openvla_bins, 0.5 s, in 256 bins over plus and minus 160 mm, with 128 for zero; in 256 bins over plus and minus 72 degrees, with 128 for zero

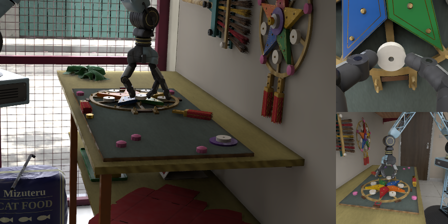R -99 -72 2080, -5 97 25, 99 2 12, 37, tips 0 -33 175, 30 98 176, 0 28 177, -30 98 176. Base. Camera 517, 5 -97 -25

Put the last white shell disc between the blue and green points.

128 140 131 128 128 128 38 128 128 128 128 128 128 128 128 128 128 128 128 128 128 128
